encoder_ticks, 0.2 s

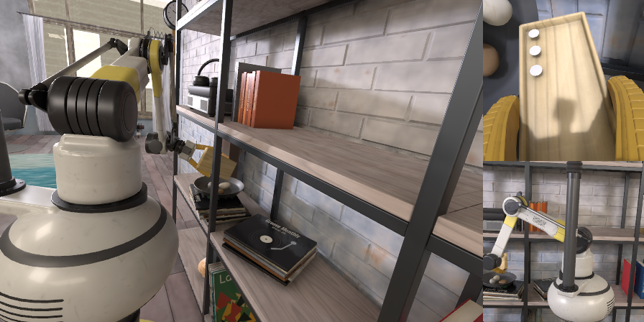R joints -10 68 156 -69 96 -15, 629 -135 240, 7 -93 -36, 31 -32 89, 96. Torso joints 13. Camera -421 -318 572, 96 6 -28, 9 -99 10
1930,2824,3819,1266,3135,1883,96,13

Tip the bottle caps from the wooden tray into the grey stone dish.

1920,2851,3825,1213,3132,1784,86,13
